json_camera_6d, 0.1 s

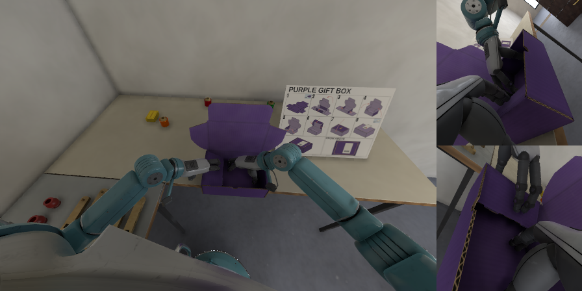R 97 122 601, -1 63 78, -85 -42 32, 96, tips 16 -8 123, 21 105 125, 4 106 125. L -53 105 567, 14 34 93, -92 39 0, 96, tips 15 12 123, 21 -101 125, 4 -106 125. Base. Head 17 50. Camera 1334, 0 -64 -77
{"right": {"position": [0.097, 0.122, 0.601], "rotation": [-0.528, 0.654, -0.542, -0.849, -0.417, 0.324], "gripper": 0.096, "thumb": [0.016, -0.008, 0.123], "index": [0.021, 0.105, 0.125], "middle": [0.004, 0.106, 0.125]}, "left": {"position": [-0.053, 0.105, 0.567], "rotation": [0.366, 0.855, -0.368, -0.920, 0.392, -0.004], "gripper": 0.096, "thumb": [0.015, 0.012, 0.123], "index": [0.021, -0.101, 0.125], "middle": [0.004, -0.106, 0.125]}, "base": [0.000, 0.000, 0.000], "head": [0.300, 0.873]}

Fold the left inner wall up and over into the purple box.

{"right": {"position": [0.099, 0.130, 0.607], "rotation": [-0.529, 0.648, -0.548, -0.849, -0.406, 0.340], "gripper": 0.095, "thumb": [0.016, -0.007, 0.123], "index": [0.021, 0.106, 0.124], "middle": [0.003, 0.107, 0.126]}, "left": {"position": [-0.053, 0.105, 0.568], "rotation": [0.366, 0.854, -0.369, -0.920, 0.391, -0.008], "gripper": 0.096, "thumb": [0.015, 0.012, 0.123], "index": [0.020, -0.091, 0.127], "middle": [0.004, -0.106, 0.125]}, "base": [0.000, 0.000, 0.000], "head": [0.299, 0.873]}
